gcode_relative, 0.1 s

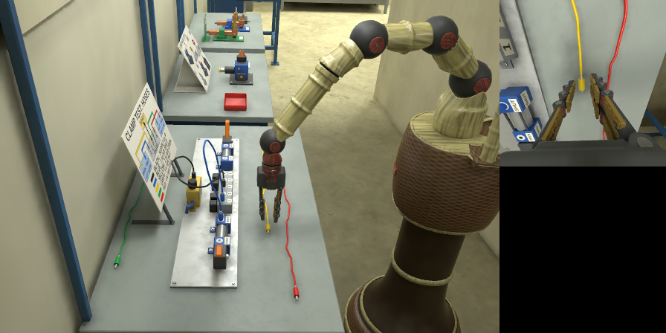R 641 294 907, -2 7 -100, -98 -19 1, 30. Base. Camera 520 1502 1880, 13 -83 -54, -98 -18 3

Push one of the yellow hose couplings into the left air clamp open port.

G91 G1 X0.5 Y0.9 Z-3.9 A0.2 B-0.1 C0.1 S30.4
